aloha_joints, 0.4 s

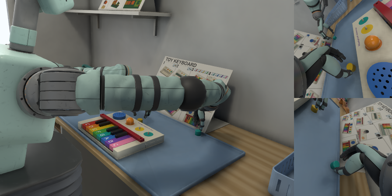R joints 91 49 -84 55 141 -57 -34, 685 -178 49, 0 0 -100, 49 87 0, 34, tips 13 16 104, 18 62 105, 3 63 105. L joints 68 44 -50 98 89 -73 21, 554 51 49, 0 0 -100, -50 87 0, 38, tips 12 -14 104, 18 -65 106, 3 -65 105. Torso joints 164. Base. Camera -96 -758 474, 61 72 -32, 77 -64 4
[1.191, 0.770, -0.866, 1.709, 1.562, -1.282, 0.358, 0.47, 0.012, -0.014, 0.104, 0.018, -0.065, 0.106, 0.003, -0.065, 0.105, 1.596, 0.850, -1.474, 0.958, 2.455, -0.994, -0.595, 0.42, 0.013, 0.016, 0.104, 0.018, 0.062, 0.105, 0.003, 0.063, 0.105, 0.164, 0.000, 0.000, 0.000]

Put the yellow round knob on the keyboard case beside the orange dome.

[1.158, 0.755, -0.873, 1.691, 1.526, -1.251, 0.334, 0.47, 0.012, -0.014, 0.104, 0.018, -0.064, 0.106, 0.003, -0.065, 0.105, 1.596, 0.850, -1.474, 0.958, 2.455, -0.994, -0.595, 0.41, 0.013, 0.016, 0.104, 0.018, 0.062, 0.105, 0.003, 0.062, 0.106, 0.164, 0.000, 0.000, 0.000]
